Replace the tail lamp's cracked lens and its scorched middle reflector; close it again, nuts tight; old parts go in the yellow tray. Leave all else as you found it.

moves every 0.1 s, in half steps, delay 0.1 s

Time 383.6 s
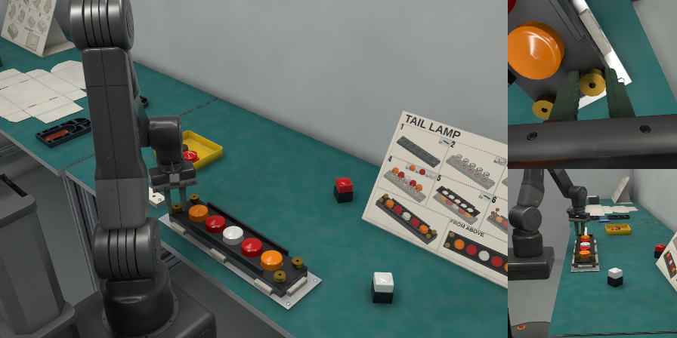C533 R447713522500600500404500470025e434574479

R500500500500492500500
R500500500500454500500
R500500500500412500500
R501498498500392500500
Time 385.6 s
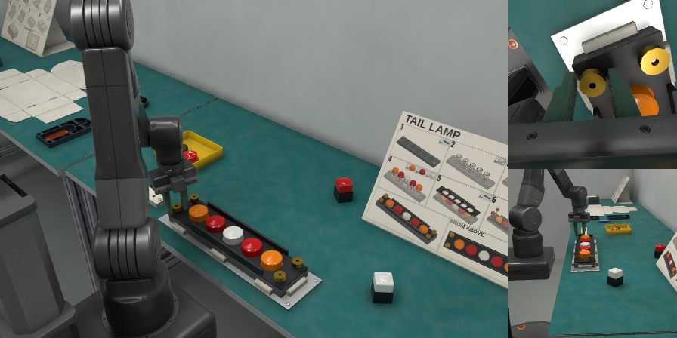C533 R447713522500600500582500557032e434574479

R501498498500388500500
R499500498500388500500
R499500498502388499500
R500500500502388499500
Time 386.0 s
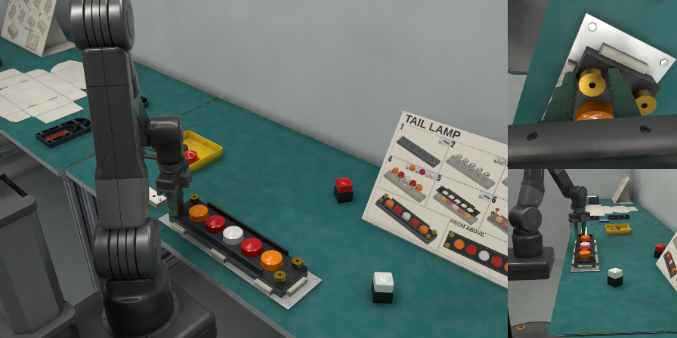C533 R447713522500600500513500599032e434574479

R502498499500396500500
R502498499500434500500
R499500498500476500500
R499500498500496500500
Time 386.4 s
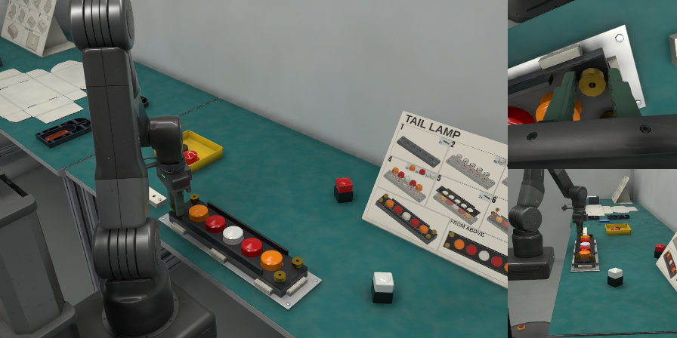C533 R447713522500600500447500585032e434574479

R500500500500500500468
hold
hold
hold
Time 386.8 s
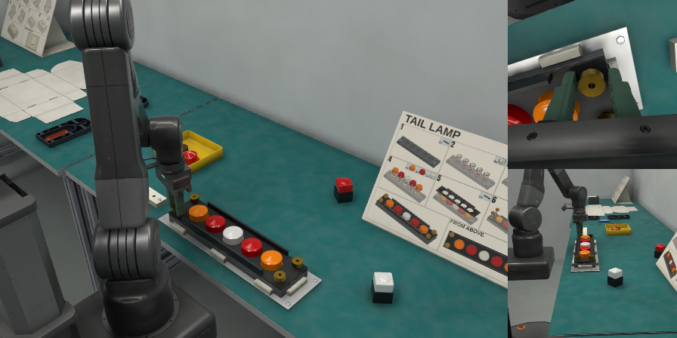C533 R447713522500600500445500583028e434574479

hold
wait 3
R502498499500546500500
R502500499500592500500
R502500499500612500500
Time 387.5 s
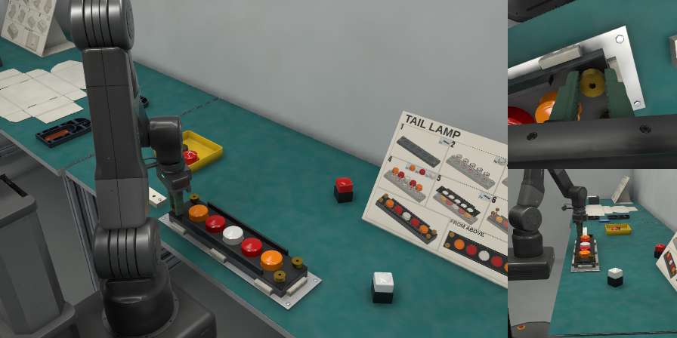C533 R447713522500600500456500590025e434574479

R502498499500612500500
R502498499500612500500
R500500500500612500500
R500500500500612500500
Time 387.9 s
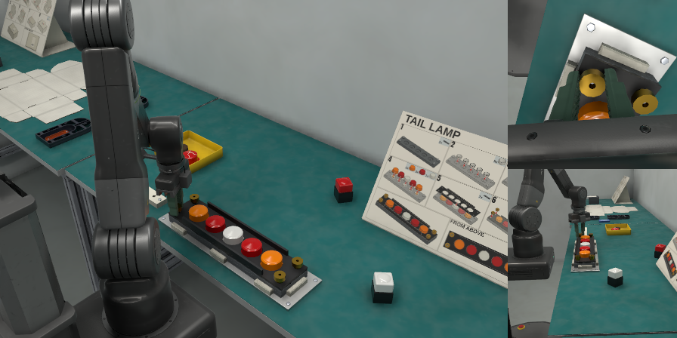C533 R447713522500600500536500593025e434574479

R502500499500612500500
R502500499500614500500
R502498499500614500500
R502498499500612500500
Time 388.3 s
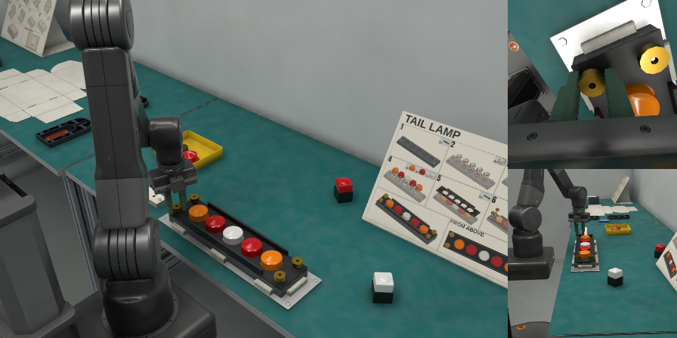C533 R447713522500600500594500535025e434574479

R502500499500612500500
R502500499500612500500
R502500499500612500500
R502500499500612500500
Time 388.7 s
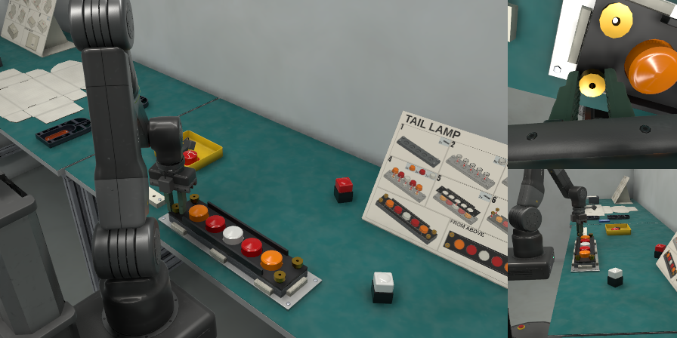C533 R447713522500600500589500455025e434574479

R502498499500612500500
R502498499500612500500
R502500499500614500500
R502500499500614500500
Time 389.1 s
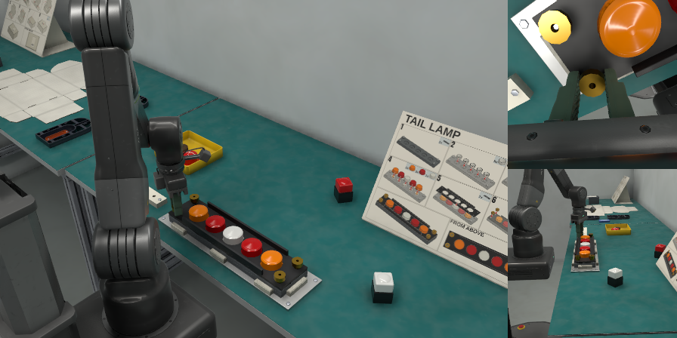C533 R447714522500600500526500404025e433574479

R502500499500612500500
R502500499500612500500
R502498499501612502500
R502498499501612502500
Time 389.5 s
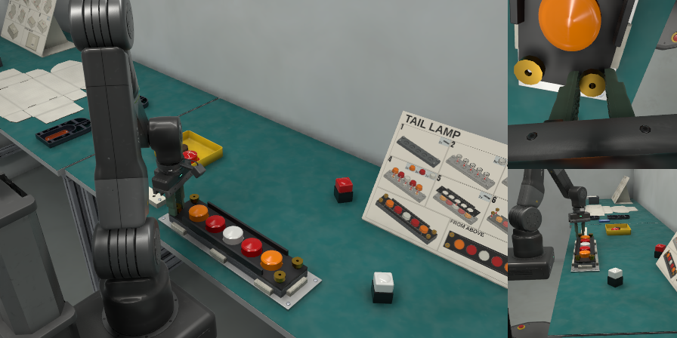C533 R447714522500600500446500416025e433574479

R502500499500606500510
R502500499500566500508
R502498499500524500500
hold
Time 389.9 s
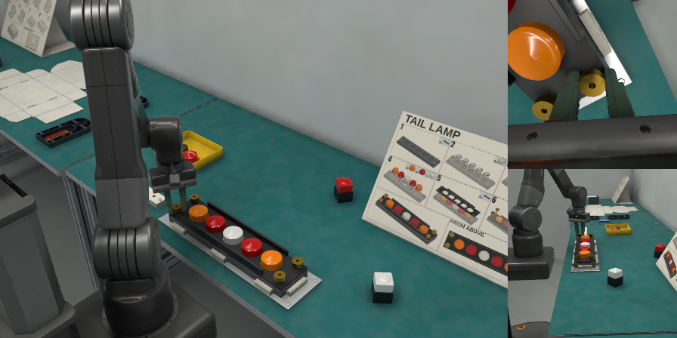C533 R447714522500600500405500470028e434574479

R499500498500492500500
R499500498500454500500
R499500498500412500500
R499500498500390500500
